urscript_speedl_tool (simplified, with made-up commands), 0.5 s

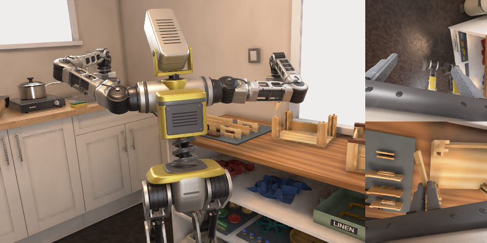R 468 325 1617, 0 100 1, 90 0 -43, 6. L -400 258 1626, 0 100 0, 98 0 21, 110. Base. Camera 509, -1 25 97, 100 6 0

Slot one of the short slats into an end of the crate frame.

right: speedl(in_tool([-0.025, 0.046, 0.029, -0.01, 0.00, 0.46]), a=5)
right: rq_move(255)
left: speedl(in_tool([0.000, 0.000, 0.000, 0.00, 0.00, 0.00]), a=5)
left: rq_move(0)
set_base([0.000, 0.000, 0.000])
